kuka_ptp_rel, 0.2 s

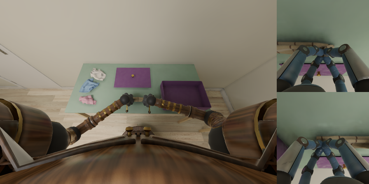R joints 66 41 -132 114 7 -77 29, 489 -104 850, 40 0 -92, 65 70 28, 4, tips 0 -13 175, 8 -2 172, 0 10 174, -11 2 174. L joints 86 29 -134 113 1 -78 10, 500 106 850, 40 0 -92, -64 71 -29, 6, tips 0 14 174, 11 2 173, -2 -11 173, -12 -1 173. Torso joints 561. Base. Head 0 62. Camera 99 0 1787, 47 0 -88, 0 -100 0

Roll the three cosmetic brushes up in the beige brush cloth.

R: PTP_REL {A1 1.10, A2 -0.02, A3 -3.13, A4 0.07, A5 -4.45, A6 1.30, A7 2.55}
R: GRIP(0.0)
L: PTP_REL {A1 -0.23, A2 1.70, A3 -2.90, A4 0.15, A5 -2.86, A6 2.03, A7 3.96}
L: GRIP(0.5)
SET_torso({t1 -1.0})
